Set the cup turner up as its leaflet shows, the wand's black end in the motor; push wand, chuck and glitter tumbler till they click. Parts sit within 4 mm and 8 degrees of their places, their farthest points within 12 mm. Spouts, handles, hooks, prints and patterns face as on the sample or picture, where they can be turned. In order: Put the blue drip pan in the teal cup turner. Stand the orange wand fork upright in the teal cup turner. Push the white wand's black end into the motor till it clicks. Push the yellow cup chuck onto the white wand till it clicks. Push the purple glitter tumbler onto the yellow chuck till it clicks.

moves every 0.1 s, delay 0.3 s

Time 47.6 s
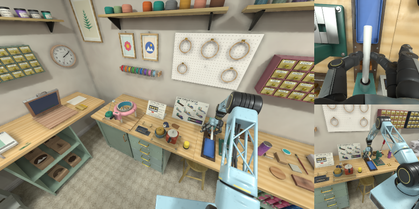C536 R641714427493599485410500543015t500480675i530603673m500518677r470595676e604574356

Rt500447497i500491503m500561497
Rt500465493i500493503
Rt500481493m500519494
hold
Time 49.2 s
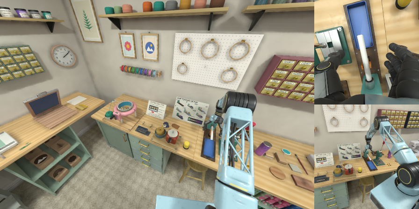C536 R636704425486595473426508567120t500425677i530569678m500568678r470568678e599575359

R481500496477529493500t500510500i500488500m500489500r500489500
R480501496478530491500t500510500i500495500m500495500r500495500
R479501495478530489500t500510500i500495500m500496500r500495500
R480502494478529487500t500510500
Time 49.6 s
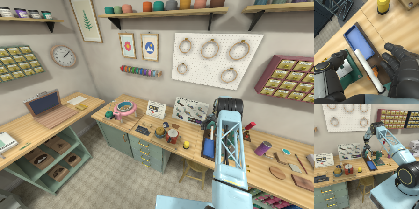C536 R628703423474585455461533586098t500433676i530556678m500555678r470555678e597589366

R479502494477528485500t500499500i500499500m500499500r500499500
R478502494477528484500t500506500i500495500m500495500r500495500
R478502494478528483500t500501500i500499500m500499500r500499500
R478503494479528482500t500505500
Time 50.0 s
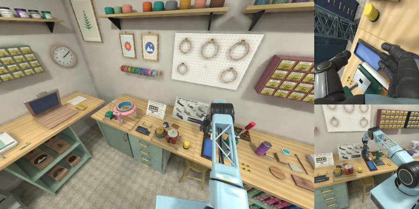C536 R620703421464574443505563578081t500443676i530549678m500548678r470548678e593600371

R478504494480528481500t500505500
R477504494480528479500t500509500i500496500m500496500r500497500e480502506
R477504493480527478500t500501500i500501500m500501500r500501500e477499505
R477505493481527478500t500502500i500499500m500500499r500500499e477494503
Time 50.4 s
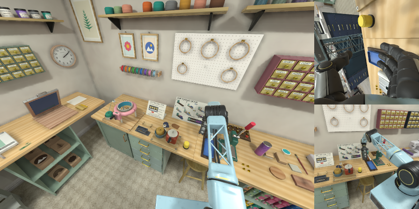C536 R610704419457564437548576544077t500446676i530546678m500546678r470546678e588606374

R478505493483527479500t500499500i500502500m500502500r500502500e477492503
R478505493484527479500
R477506494485527478500
R478506493487528478500
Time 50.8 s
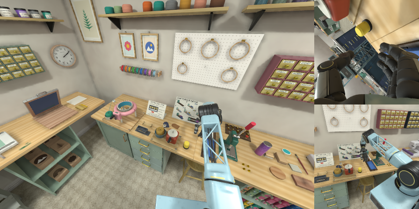C536 R601706416451561438579561498071t500451676i530546678m500546678r470546678e580605376

R479507493488528479500
R479509493489527482500
R480511493490524485500
R483513492492518489500
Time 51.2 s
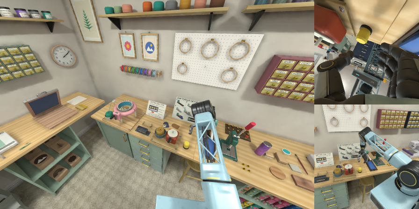C536 R591708413446564445583530454073t500451676i530547678m500547678r470547678e569600376

R487513493495512493500
R491512495497506496500e488503501
R495508497e492504501
R497504498
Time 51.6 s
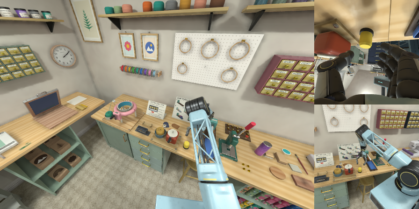C536 R583713411443568454566504425073t500451676i530547678m500547678r470547678e559595376

hold
hold
R499505499t500502500i500498500m500498500r500498500
R497510498501500500500t500505500i500495500m500495500r500495500
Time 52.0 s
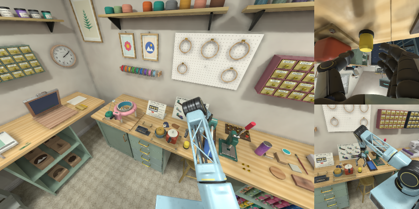C536 R580717409443569455562500421073t500451676i530547678m500547678r470547678e556596376

R494516497t500507499i500496500m500496500r500496500
R492519496501501500500t500501500i500499500m500499500r500499500
R491522494t500502500i500499500m500499500r500499500
R491520493m500499500r500499500
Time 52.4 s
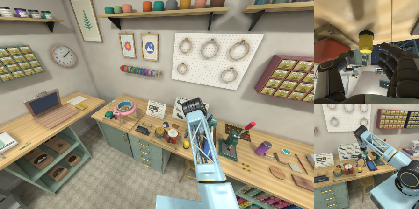C536 R579719409443569456562500421070t500452676i530545678m500545678r470546678e556597376

R493515495t500501500
R496509497
R499504498r500499500
hold
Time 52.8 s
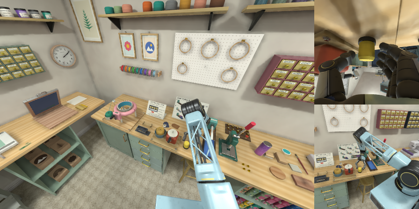C536 R576727406443569456561501421064t500455676i530543678m500543678r470543678e555600377

R500500500
hold
hold
hold
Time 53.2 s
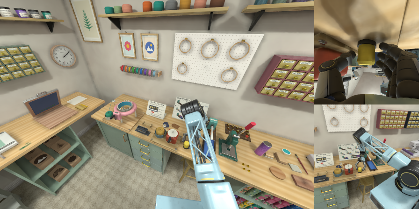C536 R575729406443570457561501421064t500456676i530543678m500543678r470543678e554601378

Rt500503500i500496500m500496500r500496500
Rt500505500i500495500m500495500r500495500
Ri500495500m500495500r500495500
Rt500505500i500495500m500495500r500495500
Rt500505500i500495500m500495500r500495500
Rt500505500i500495500m500495500r500495500
Rt500505500i500495500m500495500r500495500
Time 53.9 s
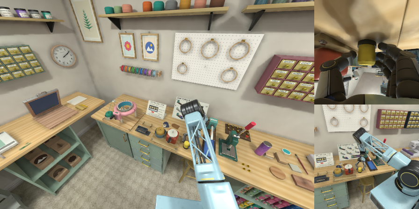C536 R575729406443570457561501421056t500459676i530539678m500539678r470539678e554601378

Rt500499500i500495500m500499500r500495500
Rt500499500i500495500r500495500
Ri500499500r500495500
Rr500495500
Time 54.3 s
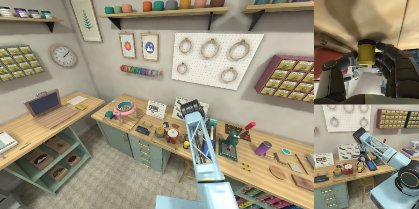C536 R575729406443570457561501421049t500463676i530533678m500535678r470533678e554601378

Rr500495500
Rt500502500i500498500m500499500r500499500
Rt500512497i500493498m500493498r500495498
Rt500523493i500487496m500488497r500490496
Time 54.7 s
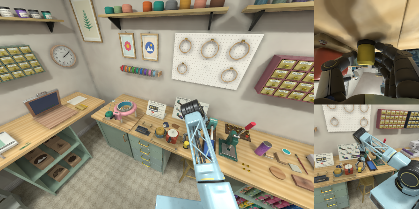C536 R575729406443570457561501421050t500461676i530532679m500535678r470528678e554601378

Rt500530490i500484496m500484496r500485495
Ri500485496
Ri500485496m500484496r500485495
hold
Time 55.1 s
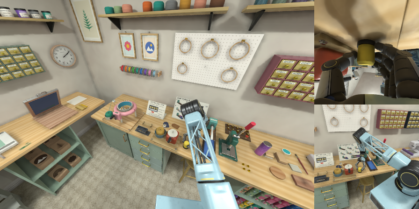C536 R575729406443570457561501421047t500463676i530530678m500533678r470526678e554601378

hold
R500496500
R500492500e495496499
R501485499501499498500
R503480499502498495500
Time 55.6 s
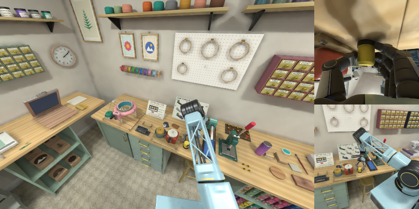C536 R575729406443570457561501421046t500464675i530529678m500533678r470526678e554601378

R506477499504497491500
R510478498506496487500
R512482497507494483500
R513486497508493480500
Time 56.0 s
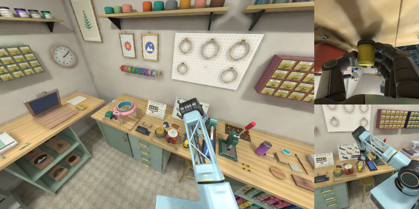C536 R575724405446572457562500422046t500464675i530529678m500533678r470526678e551596376

R514488497508492478500
R515488497509492478500e450481482
R516489496509492478500
R517490496510492478500
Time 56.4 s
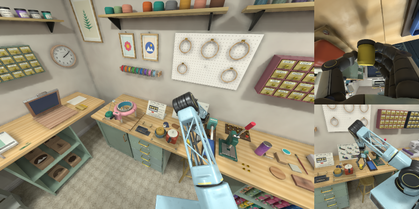C536 R581717405466586462567493426046t500464675i530529678m500533678r470526678e538584371

R519490495511491479500
R521489495512491480500
R522489494512491481500
R523491494513491481500
